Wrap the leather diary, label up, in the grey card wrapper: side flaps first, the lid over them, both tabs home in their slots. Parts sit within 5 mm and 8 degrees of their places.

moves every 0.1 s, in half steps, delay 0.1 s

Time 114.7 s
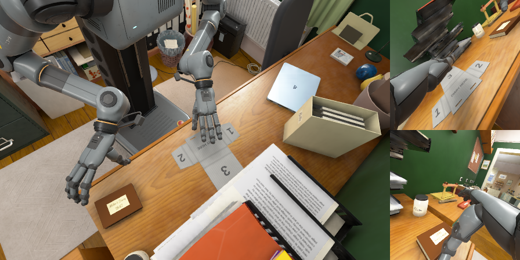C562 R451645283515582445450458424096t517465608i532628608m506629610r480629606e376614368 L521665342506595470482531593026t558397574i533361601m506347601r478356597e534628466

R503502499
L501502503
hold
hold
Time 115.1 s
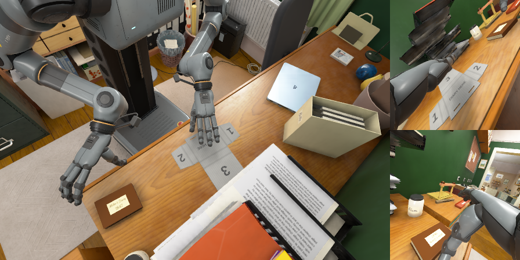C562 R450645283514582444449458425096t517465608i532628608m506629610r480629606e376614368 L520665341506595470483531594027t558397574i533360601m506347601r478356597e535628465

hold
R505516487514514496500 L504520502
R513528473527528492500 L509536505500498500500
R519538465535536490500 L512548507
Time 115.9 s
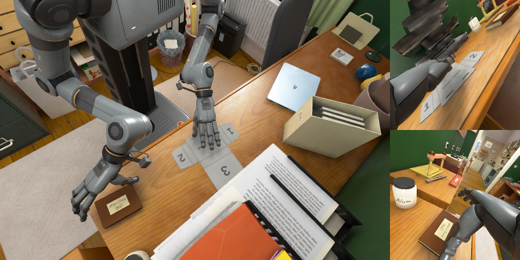C562 R455658272508597476419492442096t517465608i532628608m506629610r480629606e407635358 L524680343506595470481531593027t558397574i533360601m506347601r478356597e529630467

R508548486516516495500 L510550508
R503536495 L507540504500498500500
R501524498502502501500 L504532502
R498514499 L502526501i500497496
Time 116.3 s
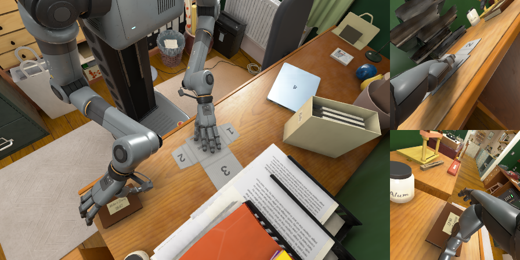C562 R456666271508598483415498448096t517465608i532628608m506629610r480629606e412637357 L525689344506595469480531593027t558397574i533359599m506347601r478356597e525631467

L502526501i500498497
L502524501i500499498r500500499
L502522501i500500499
L502520501i500503503m500502503r500501502
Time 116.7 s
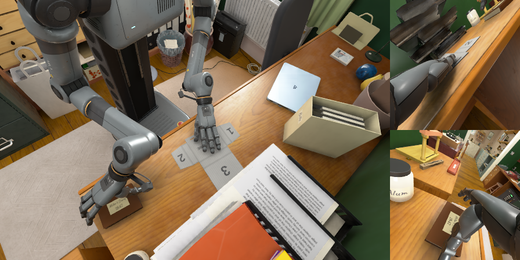C562 R456667271508598483415498448096t517465608i532628608m506629610r480629606e412637357 L526691344507594467481534592030t558397574i533356595m506345598r478354595e522632468

Li500501500r500501502
Li500504503m500504505r500503503
Li500502500r500504504
Li500504503m500504505r500503502
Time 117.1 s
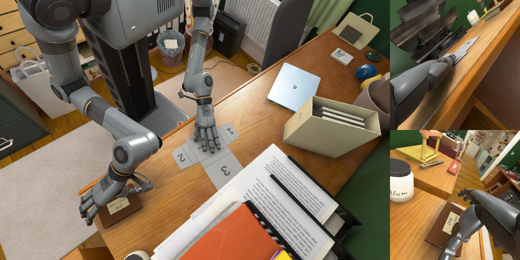C562 R456667271508598483415498448096t517465608i532628608m506629610r480629606e412637357 L526691344507594466481535592030t558397574i534356595m506345599r478355596e521632468

Li500503500m500505505r501506506
R503504499 Li500502499m500505506r500502501
R504504497 Li500502501m500505506r501506505
Li500501501m500505506r501506505
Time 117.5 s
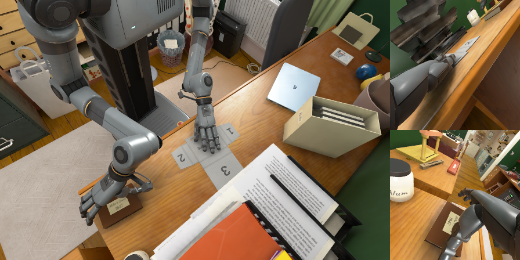C562 R456667271508598483415498448096t517465608i532628608m506629610r480629606e412637356 L526691344508594466481535592029t558397574i533358593m506345599r478355597e521632468

Li500501502r501506504
Li500501502r500502499
Lm500506506r500504502
R500508500 L502518505i500502503r500501499
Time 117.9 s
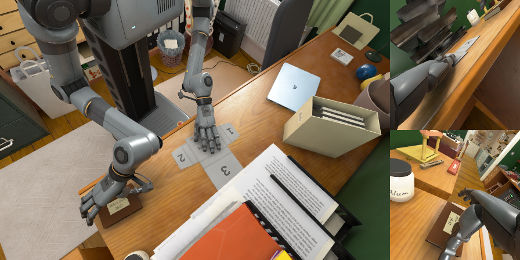C562 R456667271508598483415498448096t517465608i532628608m506629610r480629606e412637356 L526691344508594466481534592030t558397574i533357593m506345599r478355595e521632468

R501520498 L503520511509498505500m500508508r500502502
R501530498 L510520524507494504500m500507508r500503503
R501532498 L519520540508490502500e504488527
R502528501e495498497 L524520552508486502500i500503505r500503505e501484535
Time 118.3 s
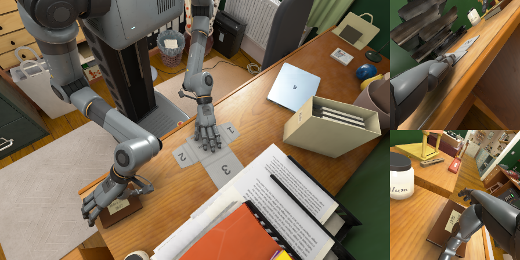C562 R456672270508598483415498448096t517465608i532628608m506629610r480629606e412637357 L527691347508594466479534591031t558397574i534356593m506344597r478355593e520631471

R502522501500502500500e489496492 L527518556507486504500m500508510e493482537
R501516498e491496491 L531518556507486504500m500509511r501504506
L533518552509484505500m500511512r501505506
L537520550509482505500i499504506m500509511r501505506
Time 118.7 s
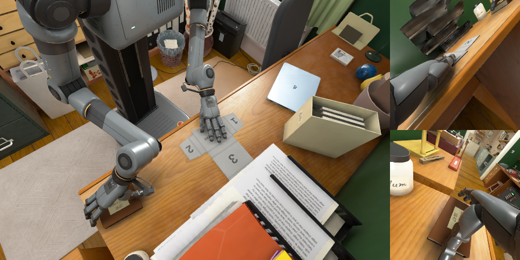C562 R456675270508598483414498449096t517465608i532628608m506629610r480629606e411636356 L532691357510594467472534590031t558397574i534355593m506344598r478354594e515628478

L540520552507482504500i499505506m500510511r501505506
L540520552507482504500i499506507r500504505
L538520551509482505500i499505506r501505506
L536522547508484507500i499506507m500510510r501505506
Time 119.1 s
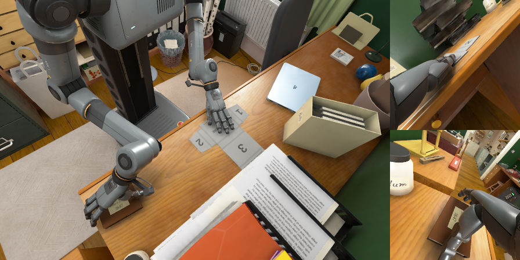C562 R456675270508598483414498449096t517465608i532628608m506629610r480629606e411636356 L540691366514594468465535587030t558397574i534356595m506345599r478355596e509625484

L529522539508486507500m500511511
L520522527508488507500m500512512r501505506
L511522517m500513513
Lr501505506
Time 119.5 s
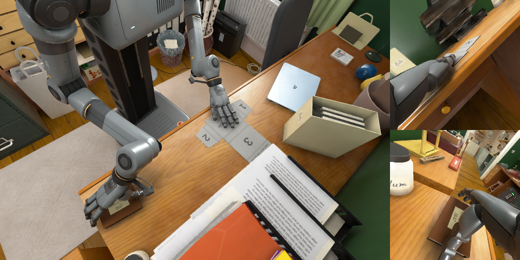C562 R456675270508598483414498449096t517465608i532628608m506629610r480629606e411636356 L543691370515594468462535585029t558397574i533356595m506346600r478355596e506624486

Lm500513513
Lr501506506
Lm500514513r501505505
Lr501505505
R504500502 Li499506506m500514513
Li499506506
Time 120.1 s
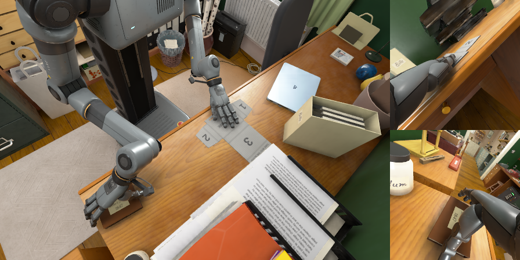C562 R456675270508598483414498449096t517465608i532628608m506629610r480629606e411636356 L543691370515594468462535585029t558397574i533357596m506347600r478356597e506624486

R504502502 Li499506507m500514513r501505505
Li499506507
Lm500514514
Rt500502502i500496503m500496503r500496503 L507520513i499507507r501505506
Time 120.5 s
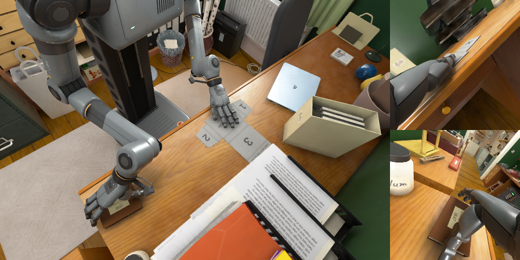C562 R456675271508598483414498449096t517465608i532628608m506629610r480629606e411636356 L543690370515594468462535585029t558397574i533357596m506347601r478356597e506624486

Rt500504504i499494505m500494504r501494505 L508502514i499507506
Rm500494505r501494504 L509482512508496507500r501504505
Rt500503503i499495504m500495504r501494504 L518468512505510507500i499503503
Rt500506505i499494504m500495504r501495504 L529460514501528507500i500499499m500507506r500497497
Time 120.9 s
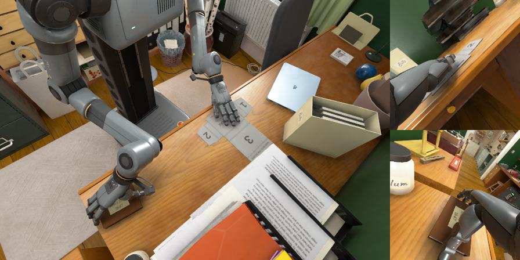C562 R457675271508598483414498449096t517469611i531622613m506623614r480623611e411636356 L544687372514594470462533586021t558397574i533363602m506355610r479361602e510622488

Rt500505504i499494504m500495504r500496503 L542458514494548506500i500496496m500501501r500496495
R498502499i500497502m500495503r500496503 L555462516491560504500i501495495m500492493r500496495
Rt500502501i500501499m500494503r501495503 L561464517491564504500m500491492
Rt500502501m500494503r500495503 L563464518488566505500m500492492e606422473
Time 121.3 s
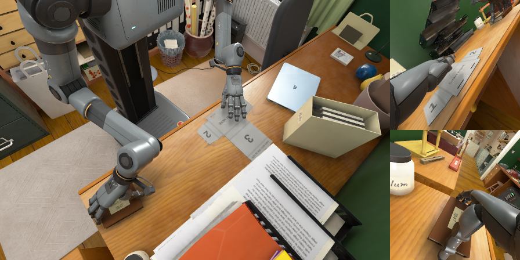C562 R456675271508598483414498449096t517474616i530618616m506616619r481617615e411636356 L555677375496593462501538593025t558397574i533358597m506353608r478356597e544601491

Rt500501500i500499500m500501500r500501500 L563464518488566505500i500499499m500494493e582446463
Rt500503502i500495503m500500499r500499500 L562464520490566506500e570464451
Rt499510505i500492504m500497500r500498501 L563464518491566504500e562480440
R503504499t499515506i500490504m500494501r500497501 L561466517491566504500
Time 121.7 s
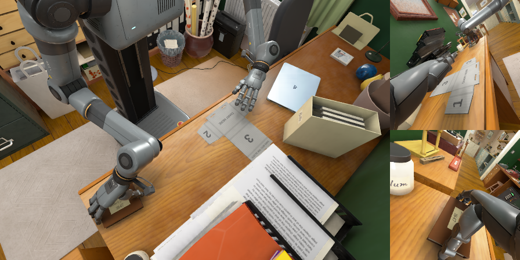C562 R456674271508598483414498449096t517476617i530616617m506616619r481616616e411637356 L568668379475589462543546578028t558397574i533357596m506347601r478356597e560594481

Ri500492503 L559466516490568506500
Rt500523506i499485507m500487505r500497501 L558466515491564504500
Ri499485507 L547474510494552503500
Rt501521506 L531484506496538503500
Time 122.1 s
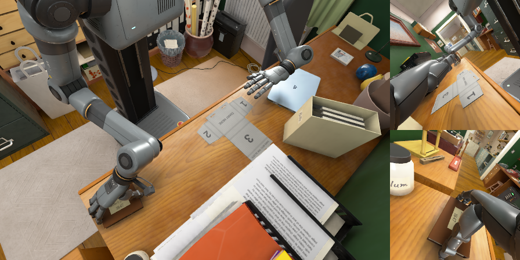C562 R457674270508598483414498449096t517478617i530615619m506614621r481615616e411637356 L580660383457585471570552548028t558397574i533357596m506347601r478356597e569595463

L514492503499522502500
hold
hold
hold
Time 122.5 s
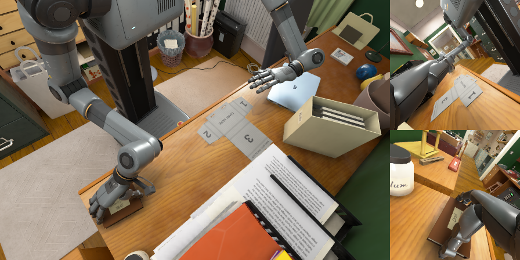C562 R456674270507598482414497449096t517478617i530615619m506614622r481615616e411637356 L581659384453585475574553541028t558397574i533357596m506347601r478356597e571596458

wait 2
Ri499486505m500489503r500496502 L499504497
hold
L501504498
hold
Rt500521506i499487505r500495502
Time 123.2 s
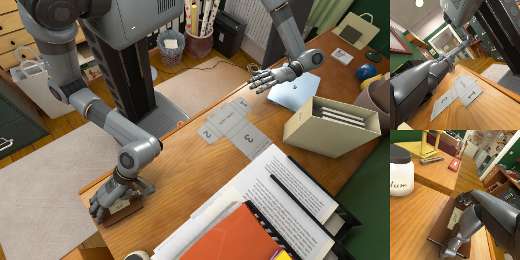C562 R456674270507598482414497449096t517478617i530615619m506614622r481615617e411637356 L581659383453585475574553541028t558397574i533357596m506347601r478356597e571596458

hold
Lt503502501i500502502m500501502
Lt518518511i499509510m500523517r501508508
Lt521546529i498518517m500569522r505546523
Lt500574543i497526520m500598490r508588506
Lt458589539i497525516m500577459r507588466
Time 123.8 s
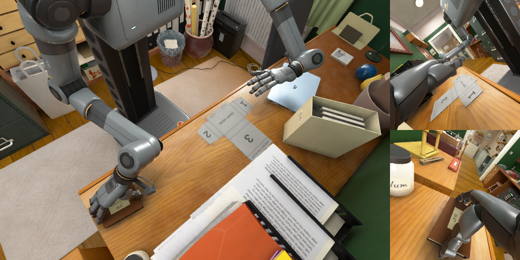C562 R456674270507598482414497449096t517478617i530615619m506614622r481615617e411637356 L581659383453585475574553541026t578439602i531375613m506419621r483407619e571596458

Lt444571521i498519510m500537454r504553451
Lt458541504i499511505
Lt481519497
Rt501522506i500487504r500494502 Lt490508498r500500494
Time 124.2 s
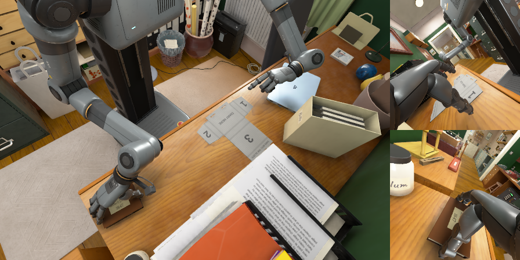C562 R456674270507598482414497449096t517478617i530615619m506614622r481615617e411637356 L581659383453585475574553541068t524509623i529394623m506456576r487460571e571596458

hold
R502506501 Lt496500500i500503501
R504496502502496496500 L497502505t498495501i499511501
R507482504499494497500t500522506i500488505r500494502 L494500515t499489502i499516500
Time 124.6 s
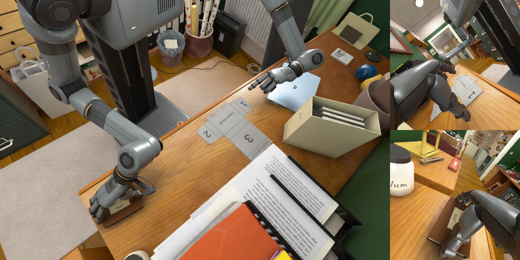C562 R457674271508598483415498448096t518479617i530614619m506614622r481614617e411637356 L581659384453585475574553541067t517511622i528400625m506456575r487460567e571596458

R517468514495484497500 L493500517t499485500i499512497
R535462528491468495500 Lt500487495i500506497
R552466542485450494500e447480514 Lt500491495i500503497
R568474551481438494500t499522506i500488504m500490502r500494502e431472510 Lt500495501i499508496m500500499r500500499
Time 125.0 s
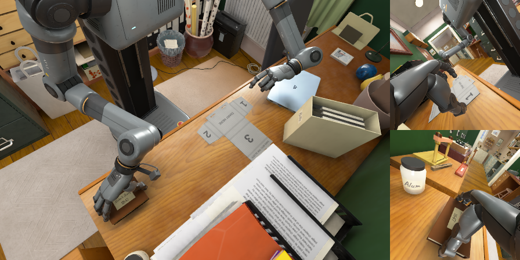C562 R463667275513597479425496434096t518479617i530615619m506614622r481614617e407635358 L580659386453585475574553541044t517495621i527412622m506456575r487460567e570595461

R576478557478432495500i500488504r500494502e430466503 Lt500502502i500502497r500500499
R577478560478428495500t498522506i500488504r500494502e433462493 Lt500499498i500499500r500501500
R577480560481428494500i500488504r500494502e438462480 Lt500494497i500502501m500500499r500500499
R577482560482428495500i500489504r500494502e447462467 Lt500499496i500499499m500500501r500500501
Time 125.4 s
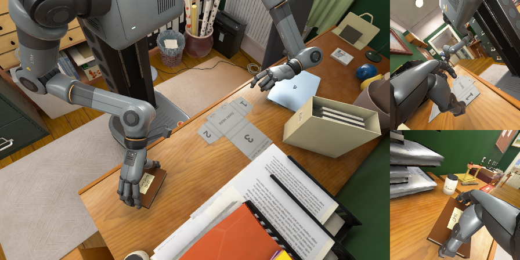C562 R480662287528593475467485407096t517479617i530614619m506614622r481614617e393629358 L580659386453585475574553541040t517493620i527415620m506456574r487460566e570595461

R575488564483426498500i500489504r500494502e456464455 Lt500499501i500502499m500501500r500499500
R573492567485426499500i500489505r500494502e466466445 Lt500505501i500497499m500500501r500500501
R570496568487426502500i500489505r500494502e478470436 Lt500502499
R569498570488424505500t500523506i500489504r500494502e493474425
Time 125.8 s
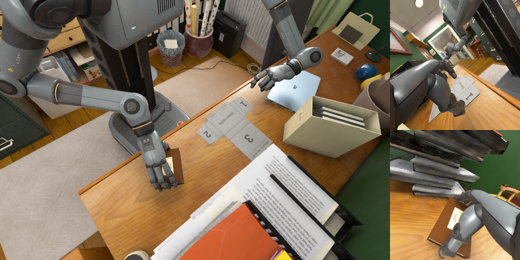C562 R496660302540590483521474406096t517479617i530615619m506614622r481615617e383621350 L580659386453585475574553541040t517493620i527416619m506456575r487460567e570595461

R569500570488424505500i500489504r500493503e505476416
R570500568488426505500i501489504r500493503e522478405 Lt500500499
R572500569490426506500i501489504r500493503e539478396
R571500571490426506500i501489504r500492503e557474387
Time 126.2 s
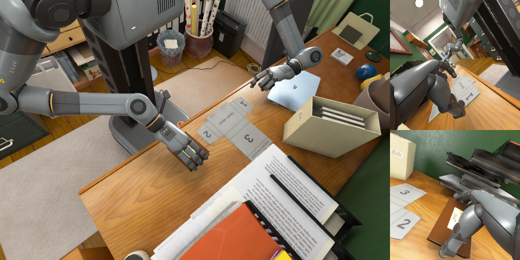C562 R513660320540592501573469439096t517479617i530615619m506614622r481615617e387616327 L580659386453585475574553541041t517493617i527415619m506456575r487460567e570595461

R571502571489424508500i501489504r500492503
R569504570492426510500i501489504m500491502r500492503
R566508568495426513500i501490504r500492503e614456391
R562512566493428517500i501490504r500492503e626460411
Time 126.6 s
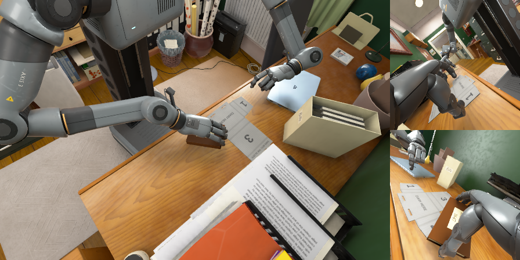C562 R526661334530594513594472483096t517479617i530615619m506614622r481614617e401611309 L580659386453585475574553541041t517493617i527415619m506456575r487460567e570595461

R562512566494430519500i501490504r500492503e634466434
R560512569496430520500t499523506i501489504r500491503e651452444
R560514569497430519500i501489504r500491503
R560516565495432518500i501490504r500491503
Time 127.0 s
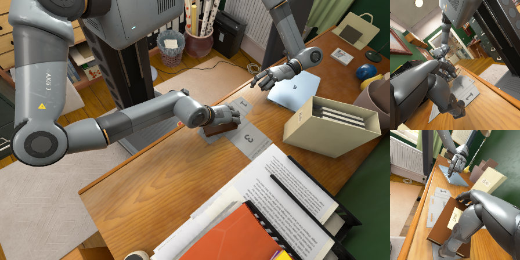C562 R540665351504598519590488541096t517479617i530615619m506614622r481614617e440600291 L580659386453585475574553541041t517493617i527415619m506456575r487460567e570595461

R552518556495444518500i501490504r500491503
R541520543495458513500i501490504r500491503
R524520527498474508500t499524506i501490504r500491503
R510516510499488502500i501490504r500491503
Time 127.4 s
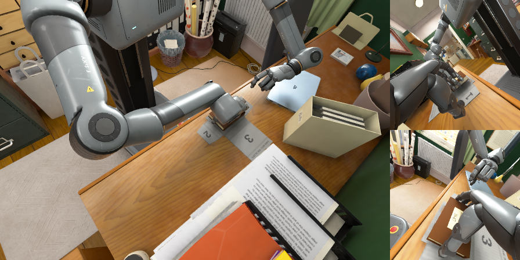C562 R548669360488598515573498568096t518479617i530615619m506614622r481615617e466591294 L581659386453585475574553541041t517493617i527415619m506456575r487460567e570595461

R504510502i501490504r500491503
Ri501490504r500491503
R500502500i501490504r500491503
Ri501490504r500491503
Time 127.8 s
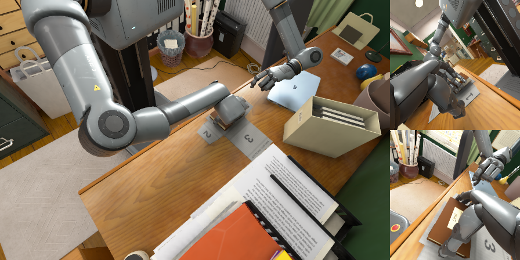C562 R549670360488598515572498569096t518479617i530615619m506614622r481615617e466592295 L580659386453585475574553541041t517493617i527415619m506456575r487460567e570595461

Ri501490504r500491503
R501500498i501490504r500491503
Ri501490504r500491503
Ri501490504r500491503
Ri501490504r500491503
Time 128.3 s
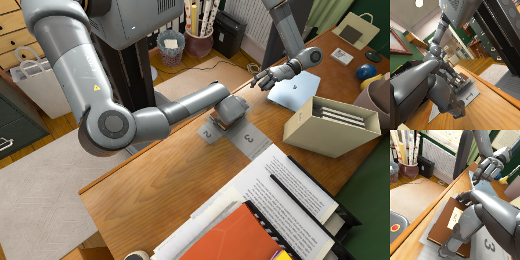C562 R549671360488598515572498569096t518479617i530615619m506614622r481615617e466592295 L580659386453585475574553541041t517493617i527415619m506456575r487460567e570595461

R497500501t498524506i501490504r500491503
Ri501490504m500491501r500491503 L501502503
Ri501490504r500491503
Ri501490504r500490503
Rt499525507i501490504r500490503
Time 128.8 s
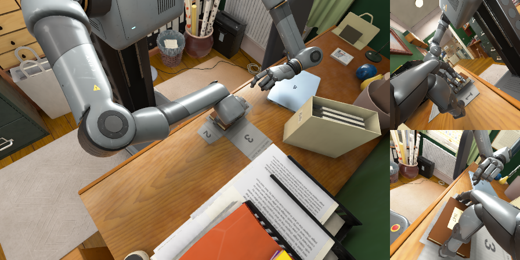C562 R548671360488598515572498569096t517479617i530615619m506614621r481614617e466592295 L581659386453585475574553541041t517493617i527415619m506456575r487460567e570595461

Ri501490504r500491503
R500506496i501490504r499491503
R502512492i501490504m500492502r499492503
R501514494i501490504r499491503
R500514496i501490504r499491503
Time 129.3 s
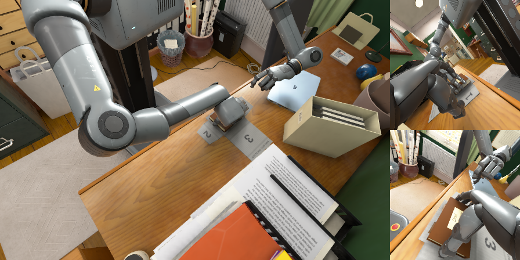C562 R549672359488598515572498569096t517479617i530615619m506614622r481615617e466592295 L581659386453585475574553541041t517493617i527415619m506456575r487460567e570595461

R499512497i501490504r499491503
R500506500i501490504r499491503
R500504500i501490504r499491503
Ri501490504r499491503
Ri501490504r499491503
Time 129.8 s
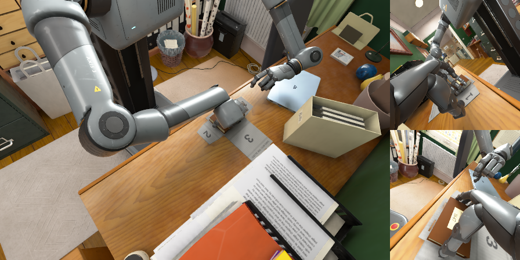C562 R549674359489598515572497569096t517478617i530615619m506615622r481615617e466593295 L580659386453585475574553541041t517493617i527415619m506456575r487460567e570595461

Ri501490504r499491503
Ri501490504r499491503
Ri501490504r499491503
R500504500t499519506i501493503m500494502r499493503
Rt500506502i500498501m500498500r500498501
Rt500499500i500501500m500501500r500501500
Rt500499500i500501499m500501499r500501499
Rt500498500i500501499m500502499r500501499
Rt500497499i500502498m500502498r500502498
Rt500495497i501506495m500506495r500504497
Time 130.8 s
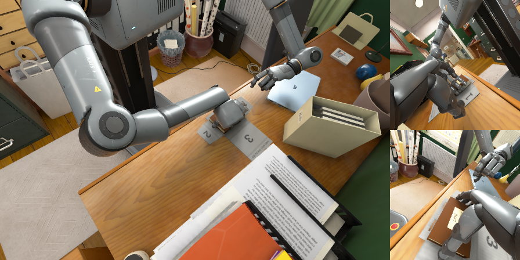C562 R548674359488598515572498569096t517475616i530618617m506617620r481617615e466593295 L580659386453585475574553541041t517493617i527415619m506456575r487460567e570595461

Rt500493492i501507494m500508493r499507494
Ri501505496m500506495
Rt499492493i500501498r500503497
Rt498487491m500500499
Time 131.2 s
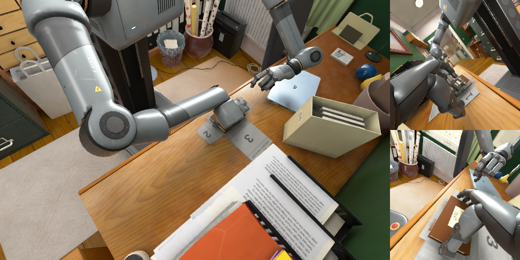C562 R548674359488598515572498569096t519483617i531624612m506625614r480624610e466593295 L581659386453585475574553541041t517493617i527415619m506456575r487460567e570595461

Rt498486492i500499500
Rt499487492
Rt499491493
Rt499495496
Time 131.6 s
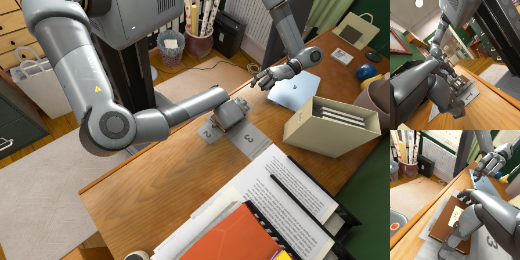C562 R549674359488598515572498569096t517473613i531623612m506624613r480624610e466593295 L581659386453585475574553541041t517493617i527415619m506456575r487460567e570595461

R500492500
R500480500t500497500
R497468501t500499500
R496462503
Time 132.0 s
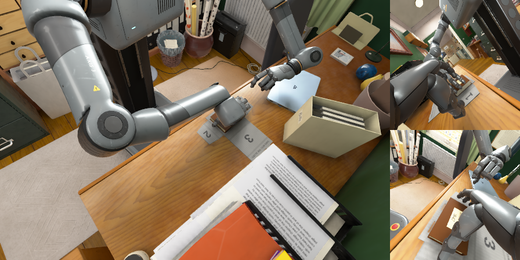C562 R548670359488598515572498569096t517470612i531623612m506624613r480624610e465591294 L581659386453585475574553541041t517493617i527415619m506456575r487460567e570595461

R496466503
R499476502
R499488502
hold
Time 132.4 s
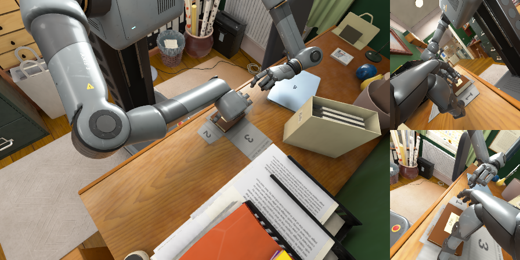C562 R548664360488598515572498569096t517469612i531623612m506624613r480624610e465589293 L581659386453585475574553541041t517493617i527415619m506456575r487460567e570595461

hold
R500502500
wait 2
Rt500500501i500499501m500499501
Rt500504503i499495504m500485503r501491504
Rt500510506i499489508m500445497r504457506
Rt500515508i498485510m500430476r506426483
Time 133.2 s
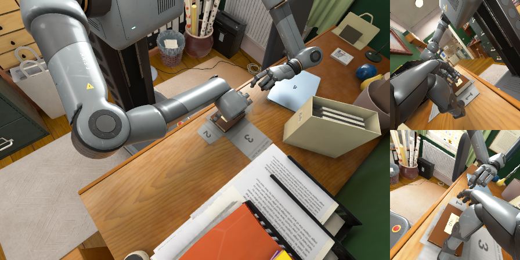C562 R548664360488598515572498569096t517472614i531620615m506613616r481617613e465589293 L581659386453585475574553541041t517493617i527415619m506456575r487460567e570595461

Rt500514507i499488507m500444462r505433458
Ri499492504r502464454
hold
Rm500498493
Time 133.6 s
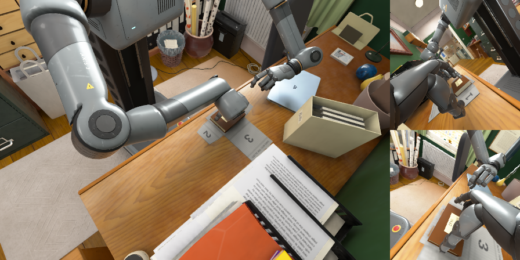C562 R548664360488598515572498569073t517487622i529607623m506546582r487542577e465589293 L581659386453585475574553541041t517493617i527415619m506456575r487460567e570595461

Rm500499495r500499497
hold
hold
R493502492499508490500t500507502i500499501 L487506491
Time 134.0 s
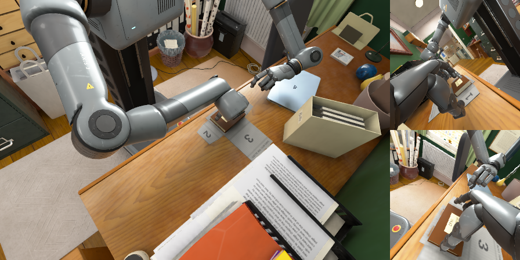C562 R548664360488598515572498569071t517488622i529605624m506544575r487540567e465589293 L581659386453585475574553541041t517493617i527415619m506456575r487460567e570595461

R486500483498514478500t500513501i500493501 L474510481
R479498480498518470500t500516499i499489501 L465510476
R478498477496522466500t500512495i499486498 L463510475
R478498477495524463500t500505497i499488494 L463514475
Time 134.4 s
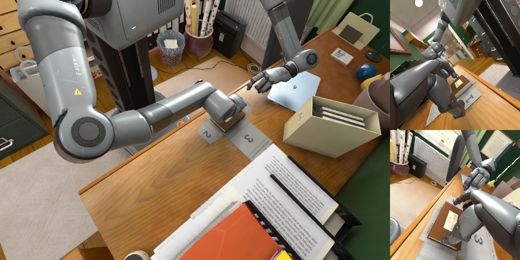C562 R545663356507599513578487561051t517503622i528595625m506544575r487540567e449595290 L575660382453585475574553541041t517493617i527415619m506456575r487460567e569596461

R478498477496524461500t500503496i500495497 L464516474
R479498475496524461500t500502499i500498500 L464514474
R479500475496526461500t500508499i500494501m500500498r500501498 L463514475
R480500473495526463500t500502500i500498499m500499500r500501500 L463514475
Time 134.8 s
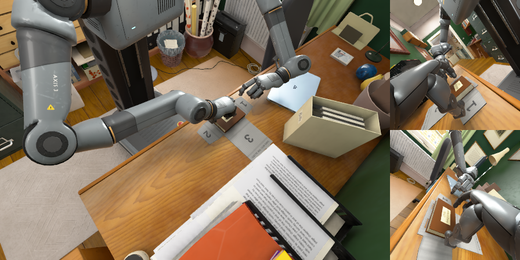C562 R542662351535593506581466548041t517508619i527586622m506544575r487540567e423613301 L567663376453585475574553541041t517493617i527415619m506456575r487460567e568599460

R480502473495526463500t500504500i500495499m500500499r500500499 L465514476
R482508474494524465500t500507500i499492499m500500497r500500497 L470514479
R485518478494520469500t500509499i499490499m500500497r500500497 L477514483
R489530483495514479500i500494499m500500497r500500497 L484516487
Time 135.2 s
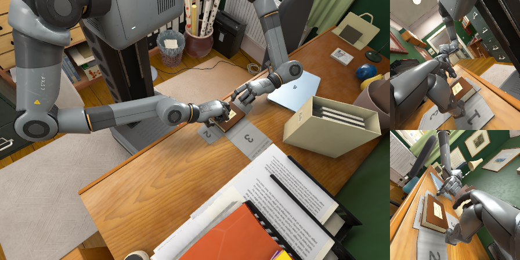C562 R538662346556583497577449537032t517513619i527580621m506544573r487540565e407625320 L560665372453585475574553541041t517493617i527415619m506456575r487460567e568601459

R492540489498510487500m500500497r500500497 L489518492
R496538495m500500497 L491518491
R496534498m500500497r500500497 L491516491
R498524499m500500497 L491514491
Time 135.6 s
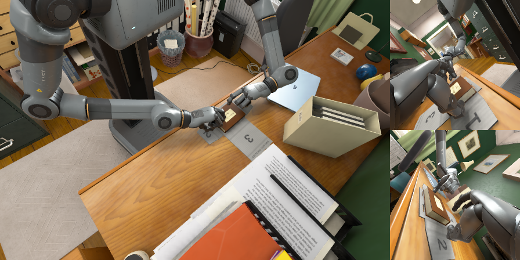C562 R537668344565576491574441533022t517520618i526574620m506544569r487541561e402630338 L557669370453585475574553541041t517493617i527415619m506456575r487460567e567603457

R498514499t500501500i500499500m500500497r500501497 L491510491
Rm500500497 L491506491
Rm500501498 L491502491
Rt500501500i500499500m500501498r500501499 L490502492
